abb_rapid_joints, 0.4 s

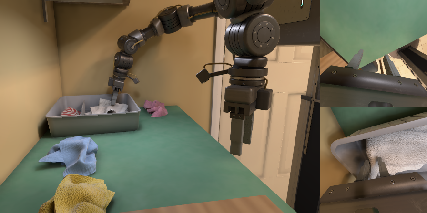R joints 82 38 -120 55 -45 1 110, 664 -482 53, 28 -11 -95, -7 99 -13, 25. L joints 90 40 -114 129 -71 -15 -48, 382 265 117, 0 0 -100, -69 -72 0, 59. Torso joints 783. Base. Camera 617 674 301, -16 -96 -24, -99 16 0
T_ROB_R: MoveAbsJ [82.3,37.8,-120.1,55.3,-44.7,1.3,109.7], vmax, fine, tool0;
T_ROB_R: g_MoveTo 25.2;
T_ROB_L: MoveAbsJ [89.6,40.2,-114.3,128.8,-70.8,-15.4,-47.9], vmax, fine, tool0;
T_ROB_L: g_MoveTo 58.9;
Set_torso [782.8];
Set_base [0.0,0.0,0.0];

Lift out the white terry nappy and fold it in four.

T_ROB_R: MoveAbsJ [89.3,37.0,-122.6,65.8,-51.4,-5.3,113.7], vmax, fine, tool0;
T_ROB_R: g_MoveTo 29.2;
T_ROB_L: MoveAbsJ [89.7,40.2,-114.3,128.9,-70.9,-15.3,-47.8], vmax, fine, tool0;
Set_torso [781.9];
